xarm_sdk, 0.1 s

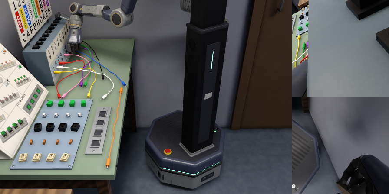R 72 -241 694, -50 0 -86, 86 0 -50, 9, tips 18 30 107, 18 65 108, 6 43 74, -10 40 66, -21 39 60. L 372 541 827, 15 16 -98, 90 -42 7, 1, tips 16 -35 106, 19 -56 108, 6 -45 63, -10 -43 56, -22 -42 51. Base. Camera -1093 826 1531, 73 -37 -58, -47 -88 -4
right.set_servo_cartesian([71.8, -241.4, 693.8, -149.8, -0.1, 90.0])
right.set_gripper_position(82)
right.move_thumb(17.5, 29.7, 106.5)
right.move_index(17.5, 64.6, 107.8)
right.move_middle(6.3, 43.2, 74.2)
right.move_ring(-9.6, 39.9, 66.2)
right.move_little(-21.4, 39.1, 59.7)
left.set_servo_cartesian([371.9, 541.1, 827.3, 176.0, -12.0, 65.7])
left.set_gripper_position(8)
left.move_thumb(16.3, -34.7, 105.6)
left.move_index(18.5, -56.4, 107.8)
left.move_middle(6.3, -44.7, 62.9)
left.move_ring(-10.0, -43.0, 55.9)
left.move_little(-21.9, -41.9, 51.0)
base.move(0.0, 0.0, 0.0)

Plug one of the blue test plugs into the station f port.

right.set_servo_cartesian([72.0, -241.1, 693.9, -149.8, -0.1, 90.0])
right.move_thumb(17.5, 29.0, 106.4)
right.move_index(17.8, 65.0, 107.8)
right.move_middle(6.3, 43.3, 74.5)
right.move_ring(-9.7, 39.5, 66.0)
right.move_little(-20.9, 39.1, 59.4)
left.set_servo_cartesian([373.3, 543.3, 827.5, 175.9, -12.1, 65.6])
left.set_gripper_position(0)
left.move_thumb(19.3, -46.7, 99.6)
left.move_index(21.5, -43.4, 99.8)
left.move_middle(6.3, -44.5, 62.6)
left.move_ring(-10.1, -43.2, 55.7)
left.move_little(-21.5, -41.9, 51.0)
base.move(0.1, 0.3, 0.0)
